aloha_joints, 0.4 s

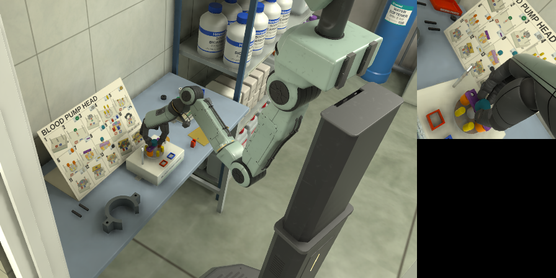R joints 1 6 110 28 -87 -45, 559 98 134, 4 1 -100, 66 75 4, 20, tips 20 36 150, 32 74 151, 9 76 151, -13 48 80. Torso joints 784. Base. Camera -391 809 1257, 50 -54 -68, -66 -74 10
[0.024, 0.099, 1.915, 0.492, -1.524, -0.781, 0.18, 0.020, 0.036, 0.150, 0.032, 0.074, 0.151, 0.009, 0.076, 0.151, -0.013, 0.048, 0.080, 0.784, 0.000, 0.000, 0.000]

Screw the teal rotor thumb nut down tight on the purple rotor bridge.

[0.021, 0.095, 1.919, 0.484, -1.519, -0.768, 0.03, 0.023, 0.067, 0.137, 0.029, 0.062, 0.145, 0.008, 0.063, 0.143, -0.013, 0.048, 0.075, 0.784, 0.000, 0.000, 0.000]
